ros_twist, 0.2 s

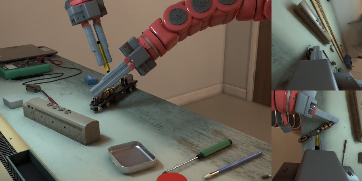R 593 -256 947, -15 30 -94, 98 -9 -19, 10. L 655 -186 900, 79 -23 -57, 43 -45 78, 0. Camera 991 447 1140, -54 -78 -32, -82 58 -3

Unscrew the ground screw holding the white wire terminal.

right_twist: {linear: {x: -0.003, y: 0.001, z: -0.001}, angular: {x: -0.01, y: -0.02, z: -0.04}}
right_gripper: {position: 0.001}
left_twist: {linear: {x: 0.000, y: 0.000, z: 0.000}, angular: {x: 0.00, y: 0.00, z: 0.00}}
left_gripper: {position: 0.000}
